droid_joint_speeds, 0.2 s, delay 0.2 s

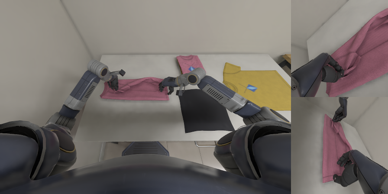R joints 60 62 -94 101 73 -56 -18, 459 -135 852, 0 0 -100, 55 84 0, 35, tips 15 22 124, 21 72 125, 4 72 125, -13 73 121, -28 75 109. L joints 48 46 -69 97 35 -92 31, 488 201 852, -28 -1 -96, -96 0 28, 0, tips 15 -41 125, 21 -47 125, 8 -50 127, -12 -47 121, -27 -49 109. Torso joints 562. Base. Head 0 60. Camera 100 0 1406, 50 0 -87, 0 -100 0

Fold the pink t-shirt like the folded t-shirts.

[-0.10, -0.10, 0.07, 0.00, -0.53, -0.05, 0.77, 0.64, 0.000, 0.000, 0.000, 0.000, 0.000, 0.000, 0.000, 0.000, 0.000, 0.000, 0.000, 0.000, 0.000, 0.000, 0.000, 0.00, 0.00, 0.00, 0.00, 0.00, 0.00, 0.00, 1.00, 0.000, 0.000, 0.000, 0.000, 0.000, 0.000, 0.000, 0.000, 0.000, 0.000, 0.000, 0.000, 0.000, 0.000, 0.000, 0.000, 0.000, 0.000, 0.00, 0.00, 0.00]
